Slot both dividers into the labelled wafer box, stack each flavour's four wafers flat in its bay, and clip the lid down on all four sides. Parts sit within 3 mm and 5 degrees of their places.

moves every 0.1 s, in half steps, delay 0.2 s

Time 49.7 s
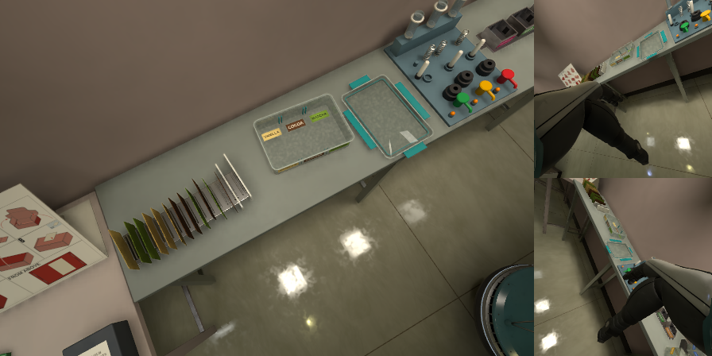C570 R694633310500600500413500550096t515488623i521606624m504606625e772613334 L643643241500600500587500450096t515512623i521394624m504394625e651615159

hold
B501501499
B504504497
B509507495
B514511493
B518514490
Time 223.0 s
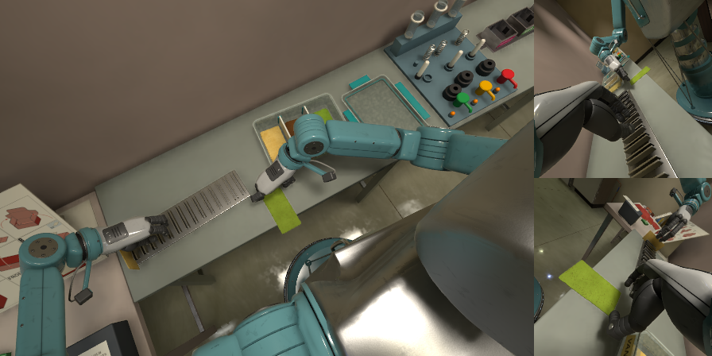C570 R492689307501600500411501454036t516512611i515582613m506544574e582653319 L419672276514599509418517446014t515468624i521439626m504439626e426610206

L424506484489492517500
L456514491494496511500
L480518497
L493512499499500502500
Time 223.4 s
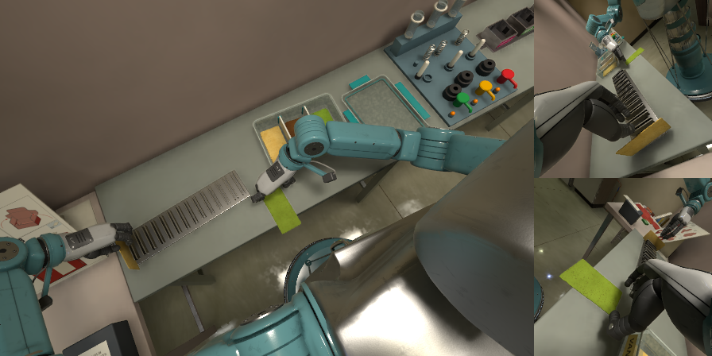C570 R493689307501600500411501454036t516512611i515582613m506544574e582653320 L401673272502600502420502440014t515468624i521439626m504439626e426613210

hold
hold
R497506500 L502510501
R496514499499498502500 L500518500
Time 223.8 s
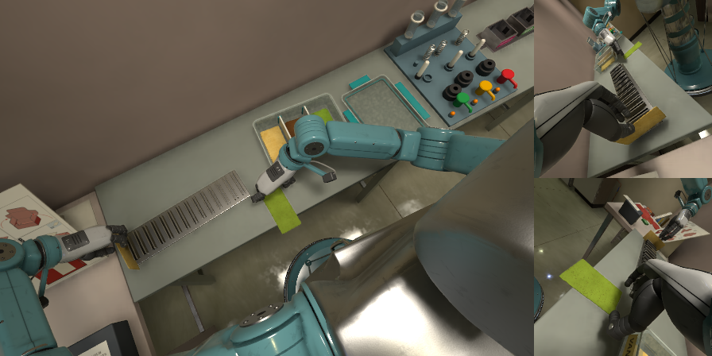C570 R493689307501600500411501454036t516512611i515582613m506544574e582653320 L399675271501600501420501440014t515468624i521439626m504439626e426614211

R494524498 L501524498
R496528499 L501522498499500502500
R498524499 L500516500
R498518499 L500508500499500502500
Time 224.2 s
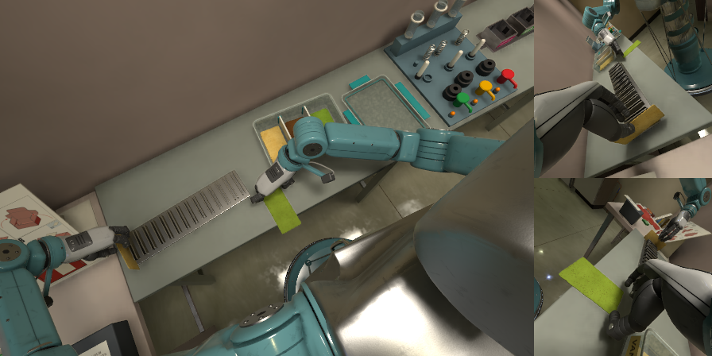C570 R492693307500600500412500453036t516512611i515582613m506544574e582654318 L399679271501600501420501440014t515468624i521439626m504439626e426617212

L500504500
hold
hold
Rt499500500i499501500
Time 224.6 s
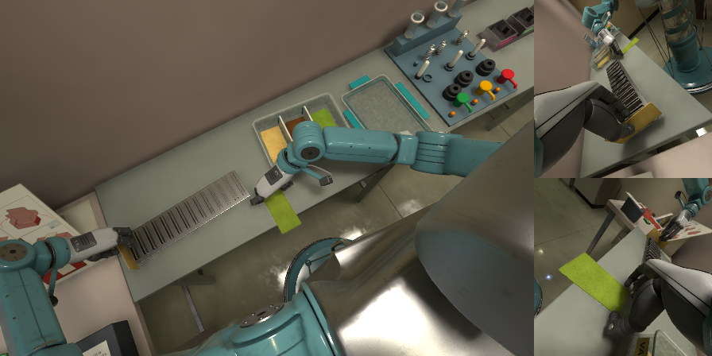C570 R491695307500600500412500453036t516512611i516581613m506544574e582654318 L399681271500600500420500440014t515468624i521439626m504439626e427617212

R503506500t500503497i500498496 Lt500498500i500503500m500504499
Rt501505495i501496495 Lt500496500i500506500m500506499
R500508500t501505496i501495496
Rt500501499i500499500 Lt500496500i500506500m500505500
Rt499502500i500496500m500500499 Lt500496500i500506499m500504500
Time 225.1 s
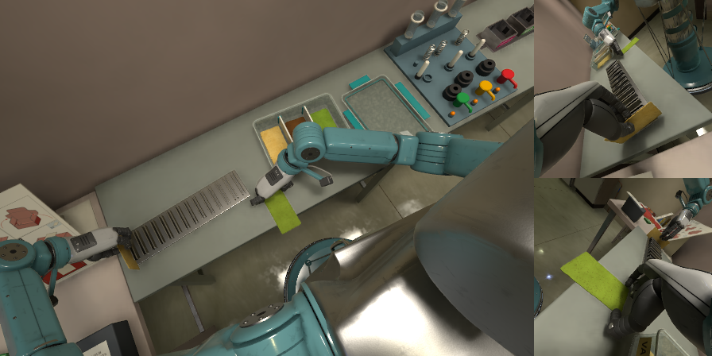C570 R491696307500600500412500453033t517515608i516580609m506544574e582654318 L399681271500600500420500440007t515465624i521443626m504444625e427617212

Rt499503500i500495500m500500497 Lt500496500m500505500
R502500501 L500498500t500496500i500503500
R504492505m500500497 L500488500t500497499i500502500m500500499
R507478511m500500497 L502476501i500503498
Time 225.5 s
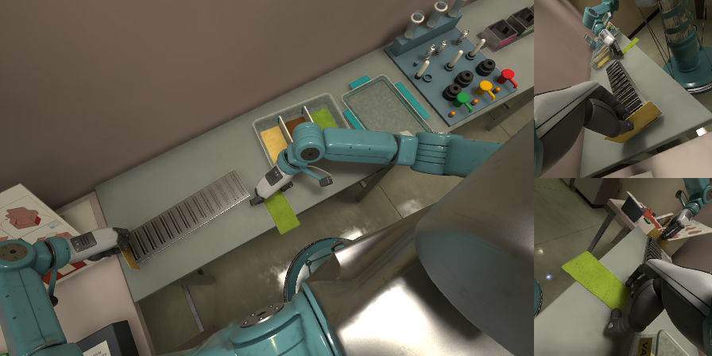C570 R491696307500600500412500453033t516514608i515580609m506544572e582654318 L399681271500600500420500440000t515463625i521447626m504448626e427617212

R512456517 L518468503502500497500t500494498i500506498m500502499
R520436523m500500497 L538466509505500494500i500504499
R522424530 L566480516507502488500t501494499e500466474
R524418531m500500497 L587494522509504485500
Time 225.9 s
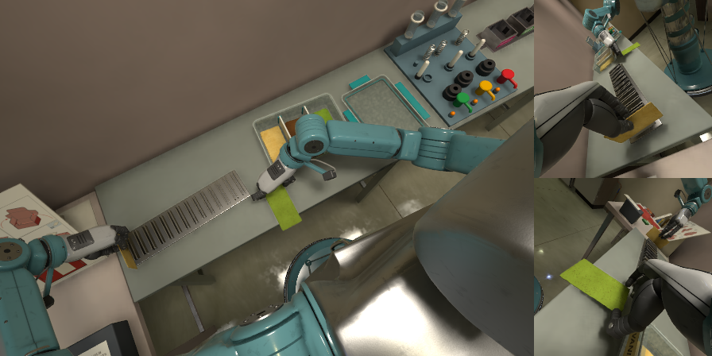C570 R494688310500600500412500453033t516514609i515580609m506544569e584653321 L403675272502600502420502440000t515462624i521449626m504447625e426613209

R524416531 L597502522511506483500
R525416532 L598504523512506481500
R529420538 L599504526512504481500
R533428546500500497500 L599502526512504481500e510520487
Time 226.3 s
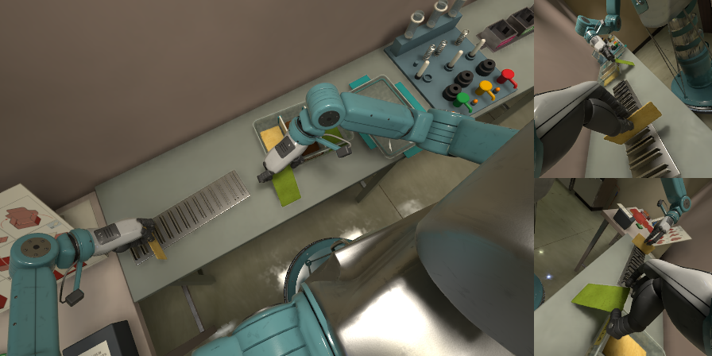C570 R499670317500600500412500453033t516514609i515580609m506544566e586647329 L423674277513599508419516444000t515462625i521448626m503448625e427609204

R543446559500502497500 L598502523512504481500e511526489
R553464569501506498500e545472537 L598502523512504481500e512532491
R560484577501506498500e557476534 L600504524512504481500e514540495
R561496581500506497500 L599504526512504481500e516546499
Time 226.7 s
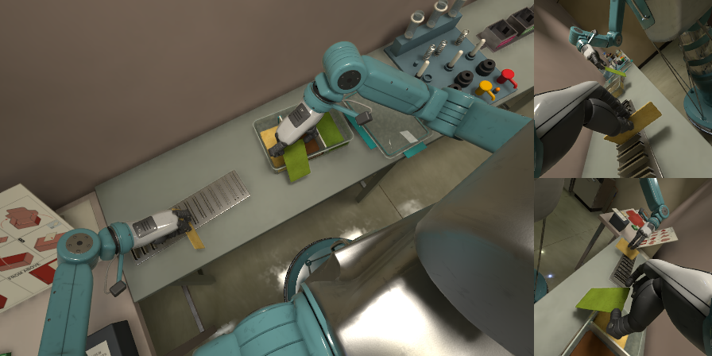C570 R508658329501600500411501455033t516514609i515580609m506544566e592641336 L445675283527595516420531448000t515462625i521448626m503448625e429614202

R561502581500506497500 L597504525512504481500e519552502
R560502579502508497500 L597502525512506481500e522554504
R556502574502508497500 L600502524512506481500e525558510
R549502564500506497500 L600504524512504481500e529560512
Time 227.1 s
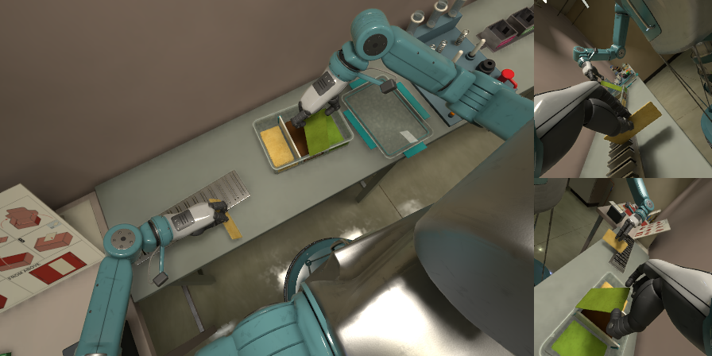C570 R522657346502600501409502459033t516514609i515580609m506544566e603638341 L467675289540589522424545454000t515462625i521448626m503448625e433624202

R536504548 L597506525512504481500e530560513
R522502530501502498500 L594506525511504483500
R510500513 L581516520509504485500
L562526515509502489500
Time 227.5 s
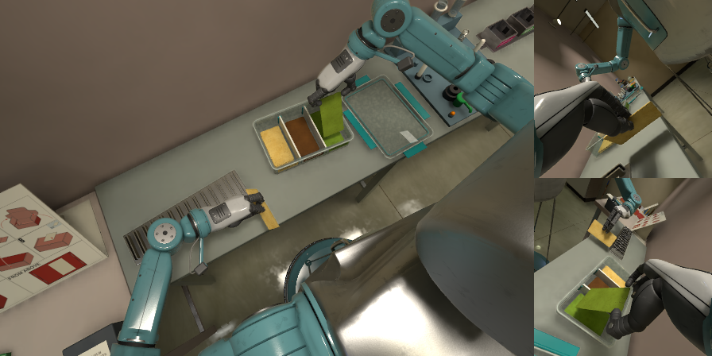C570 R530658357503600501408503462033t516514609i515580609m506544566e609636342 L488676294552581528429559461000t515462625i521448626m503448625e439637205

L534532509
L513528503501500498500
L503518500
hold
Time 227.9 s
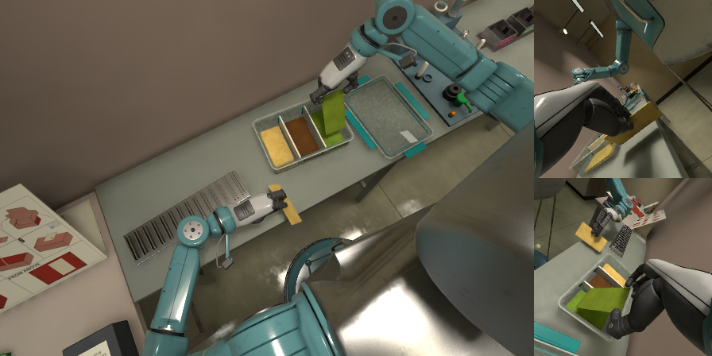C570 R530658357504600501408504462033t516514609i515580609m506544566e609635342 L497681296556577530432564464000t515462625i521448626m503448625e446645208

hold
hold
R507524488498498503500 L499502502498502499500
R511546476498496506500 L499506502495504496500
R511554476 L499508502494504495500
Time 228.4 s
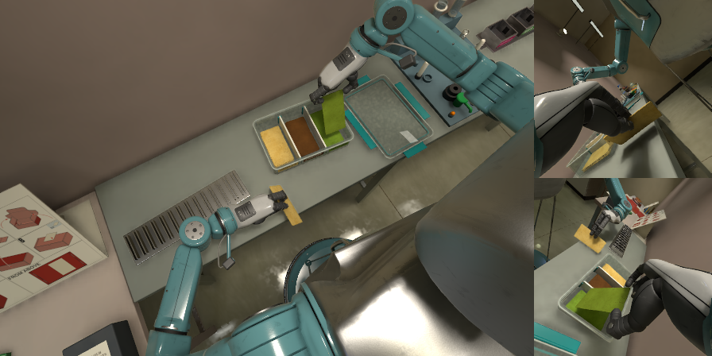C570 R530658357503600501408504462033t516514609i515580609m506544566e610636341 L497682296556577530432564464000t515462625i521448626m503448625e446646208

R507548488 L499506502495504496500
R497534510 L500504500
R487522533
R478520551
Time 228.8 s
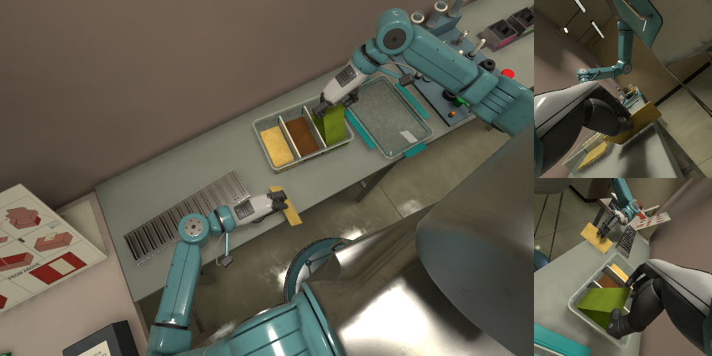C570 R532669353501600500408501460033t516514609i515580609m506544566e613641338 L497684297559576526433564464000t515462625i521448626m503448625e446647210

R477526556
R480532548
R487538533
R493540515
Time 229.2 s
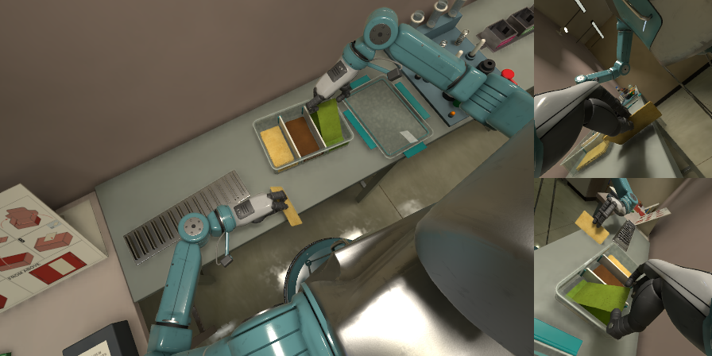C570 R528674364501600500408501460033t516514609i515580609m506544566e606639340 L497684297559576526433564464000t515462625i521448626m503448625e446647210

R498538499
R502526494
R504514495
Rt498503499i501495499
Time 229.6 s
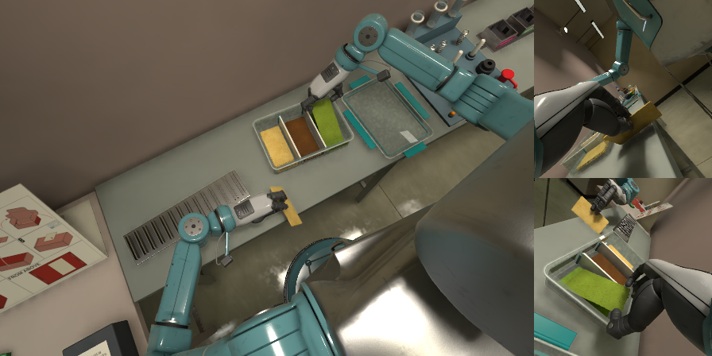C570 R526682366501600500408501460033t516514609i515580609m506544566e604641338 L497684296559576526433564464000t515462625i521448626m503448625e446647210

hold
R500500500
hold
Ri500497499 Lt501495499m501502500
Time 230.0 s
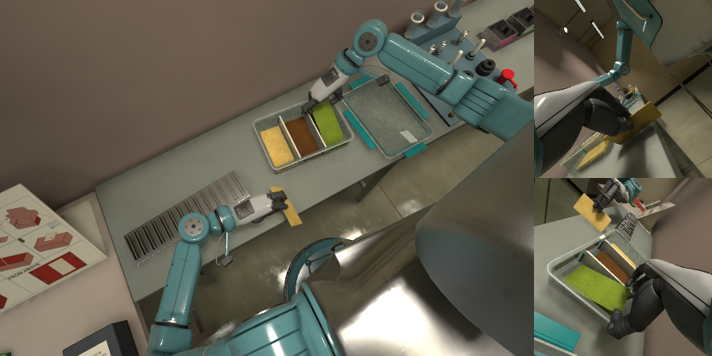C570 R527683366501600500408501460033t515514609i516580609m506544566e605641338 L497684296559576526433564464000t515462625i521448626m503448625e446647210

Rt500501500i500499500 Lt500498500i500501500m500501500
Rt500499501i500500501 L497502500t500501500i500499500m500499500
Rt500498502i500501503 Lt500501500i500499500
Rt500498503i500502503 Lt500502499i500497500m500498499
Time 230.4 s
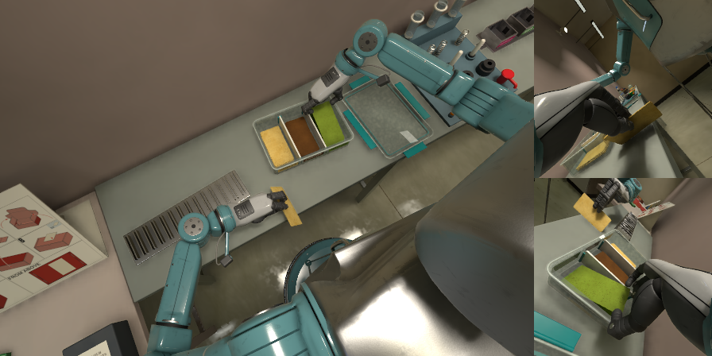C570 R527683366501600500408501460033t514515609i516580609m506544566e605641338 L497684296559576526433564464000t515463625i521448626m504448626e446647210

Rm500500503 Lt500502500m500497500
Rm500500506 Lt500505500i500493500m500494500
Lt500505500i500492500m500493500
Rt501499500 Lt500503500
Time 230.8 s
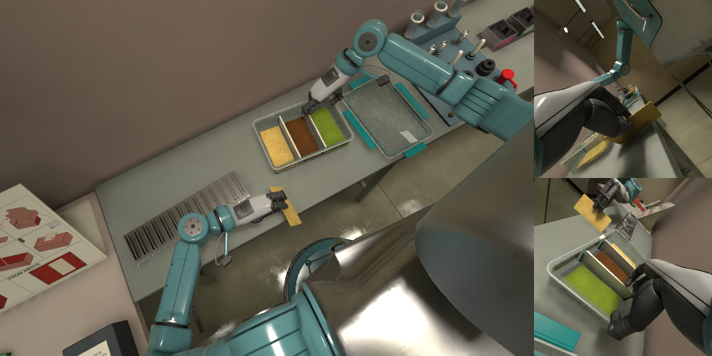C570 R527683366501600500408501460035t514513611i516582613m506544567e605641338 L497684297559576526433564464005t515465625i521445626m504445625e446647210

R500496500m500500501 L498500499t500500499
R500484500 L494500495i500499499
R493472489m500500501 L486496492
R479468466m500500502 L482488491
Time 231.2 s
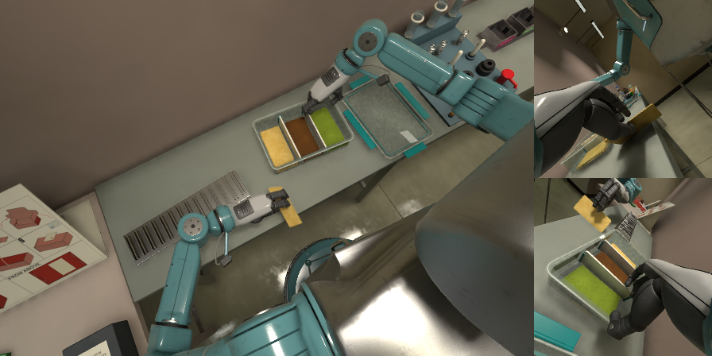C570 R527682366501600500408501460036t515512611i516582613m506544572e605641338 L497684296559576526433564464015t515468625i521438626m504439625e446646210

R465474440499498502500 L479472488
R454488419499496502500 L475454486
R447498408500496500500m500500501 L466444491496500505500
R444502406500496500500 L452444500492500517500e452438500
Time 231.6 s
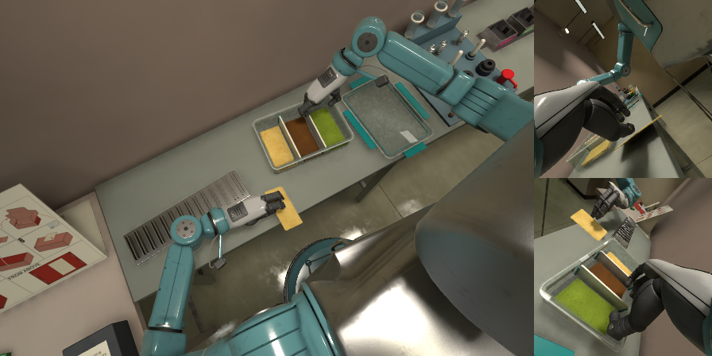C570 R522677357500600500409501460036t515512611i516582613m506544573e603642337 L493680294559576526433564464014t515468624i521438625m504439625e443642207

R446502407 L440452509489500527500
R446500407499496502500 L441468515485500532500
R446500407499496502500 L442478519484500533500
R446502407500496500500 L443482521484498533500
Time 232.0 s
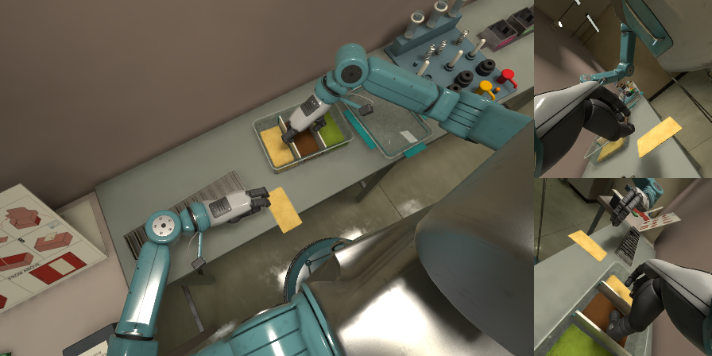C570 R510677337501600501409501458036t515512611i516582613m506543574e595647332 L481669294547586521424552460014t515468624i521438625m504439625e433629209

R446504407500496500500 L443482521486498535500
R446506410499496502500 L443484521486500535500
R456522423 L446484521484500533500
R471546450500498500500 L450486519485500532500
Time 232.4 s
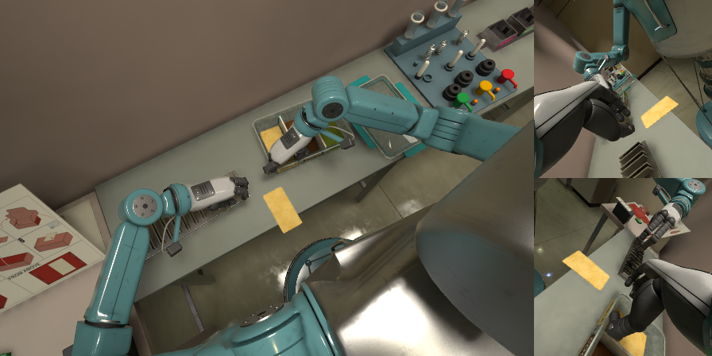C570 R498677317501600500411501455036t515512611i516582613m506543574e585649325 L468666298524596511415526455014t515468624i521438625m504439625e428623216

R484556475 L457488517489500527500
R495548491 L470490512492500519500
R501530498 L482494507496500512500
hold
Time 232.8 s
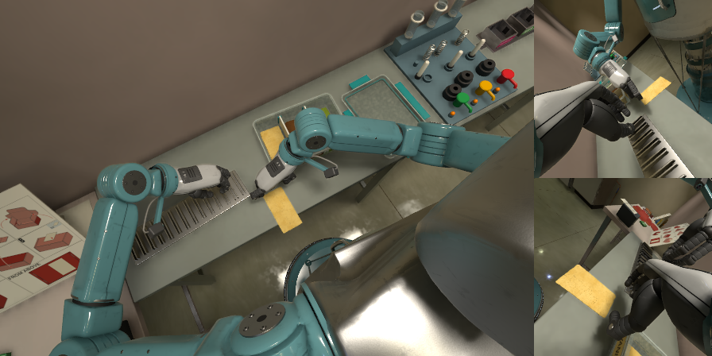C570 R492687307501600500411501453036t515512611i516582613m506543574e582652320 L457663302503600501411503454014t515468624i521438625m504439625e426622223

hold
hold
hold
R499508502
R497516500
